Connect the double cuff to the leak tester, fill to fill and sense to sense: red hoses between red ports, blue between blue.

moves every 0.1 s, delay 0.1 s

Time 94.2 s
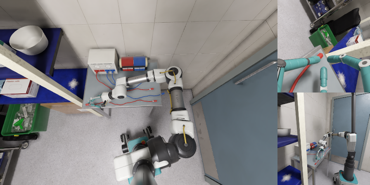C569 R406722314414550491466457584018t500485699i513507700m487508699e552660337

R494506497
R488513496
R483521495501499500500
R482524496
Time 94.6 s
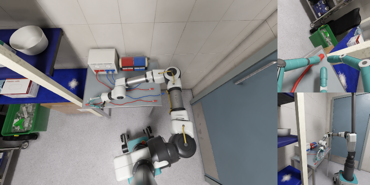C569 R403726314414550490466457583018t500485699i513507700m487508699e549663336

R485521497
R488515497
R491508498500500500500
R492503497
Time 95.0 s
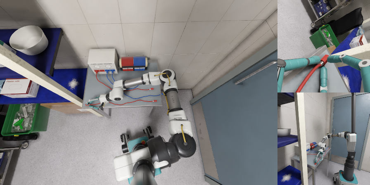C569 R399732313414550490465456583017t500485699i513507700m487508699e545667336

R495502497
Rt500501501i497499500m501499501
R498502498t500503501i495498500m502498501
R498503498t500503501m503497501
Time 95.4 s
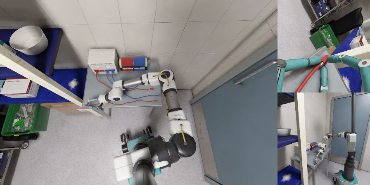C569 R397732313414550490465457583013t500488699i511506700m489508700e543668336

Rt500505500i496497500m500498500
R499503498t500501499i499499499m501497499
Rt500506497i491494496m508493496
Rt500506497m509492496
